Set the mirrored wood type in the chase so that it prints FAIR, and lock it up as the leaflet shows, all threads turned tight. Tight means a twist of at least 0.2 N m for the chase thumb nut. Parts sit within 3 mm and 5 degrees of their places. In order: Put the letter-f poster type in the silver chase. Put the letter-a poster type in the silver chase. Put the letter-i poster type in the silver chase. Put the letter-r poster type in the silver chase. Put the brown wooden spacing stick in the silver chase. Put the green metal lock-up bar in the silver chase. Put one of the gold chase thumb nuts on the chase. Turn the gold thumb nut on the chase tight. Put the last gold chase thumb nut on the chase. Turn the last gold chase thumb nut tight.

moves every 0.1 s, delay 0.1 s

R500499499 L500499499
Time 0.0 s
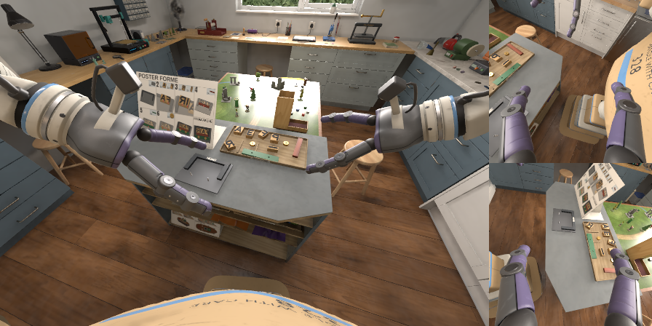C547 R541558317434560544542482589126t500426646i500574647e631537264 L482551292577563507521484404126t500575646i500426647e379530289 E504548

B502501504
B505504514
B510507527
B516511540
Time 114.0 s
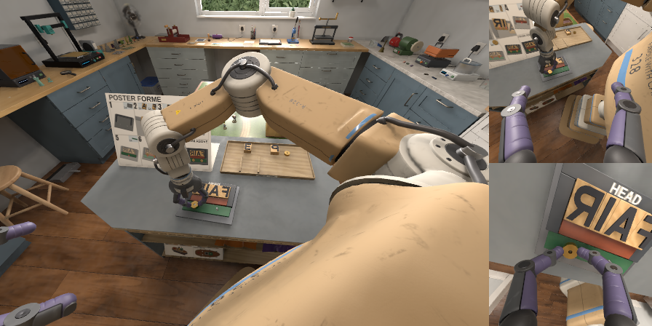C547 R457628321500600500600500506020t500481646i500518646e504534332 L443551261549563560584484448126t500575646i500426647e374531185 E458547

R502498500500553500500e499503501
R502498500500554500500e499499499
R502498500500554500500
R501498500500554500500e498500499
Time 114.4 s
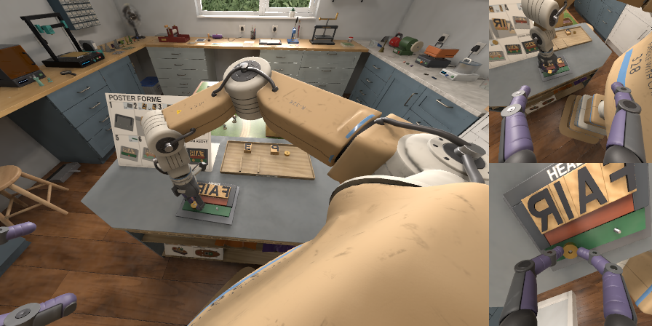C547 R457628321500600500575500434020t500481646i500518646e505536333 L443551261549563560584484448126t500575646i500426647e374531185 E458547

R502498500500554500500e498498500
R502498500500554500500e499499499
R502498500500554500500e499501500
R502498500500553500500e499500499
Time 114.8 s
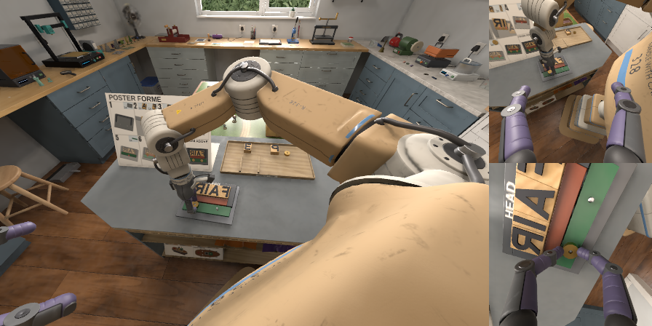C547 R457628321500600500505500400020t500481646i500518646e505536333 L443551261549563560584484448126t500575646i500426647e374531186 E458547

R502498500500554500500e499500499
R501498500500554500500e498500499
R501498500500555501500e500500500
R502498500500554501500e501499500
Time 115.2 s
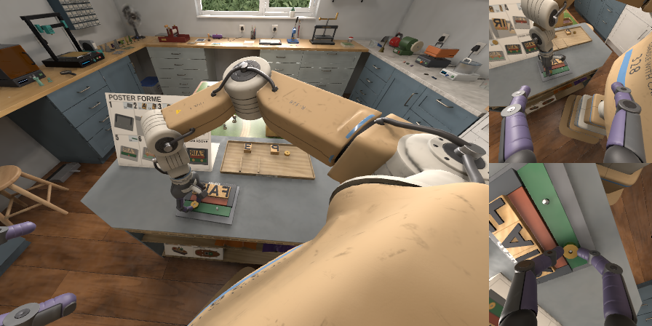C547 R457628321500600500433500426020t500481646i500518646e504536333 L443551261549563560584484448126t500575646i500426647e374531186 E458547

R502498500500554500500e498499500
R502498500500554500500
R502498500500554500500e499499499
R502498499500555500500
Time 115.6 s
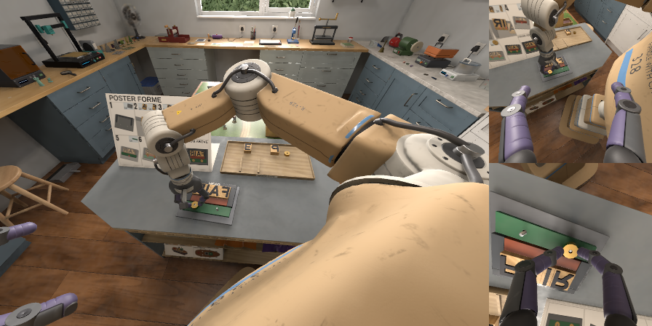C547 R457629321500600500400500495020t500482646i500518646e505537333 L443551261549563560584484448126t500575646i500426647e374531185 E458547

R501498499500555500500
R501498500500554501500e500508502
R502498500500551501500e500500501
R502498500500532500500
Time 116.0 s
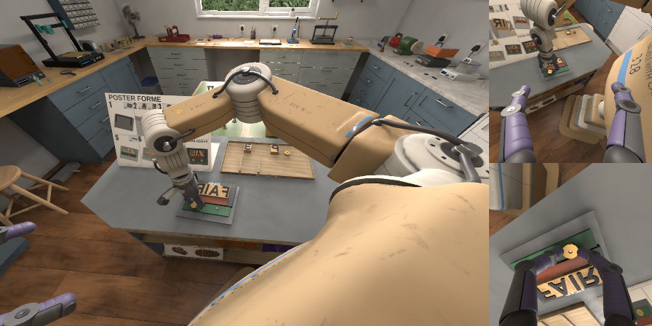C547 R457628321500600500427500568020t500481646i500518646e505538333 L443551261549563560584484448126t500575646i500426647e374531185 E458547

R502498500500512500500
hold
hold
hold
hold
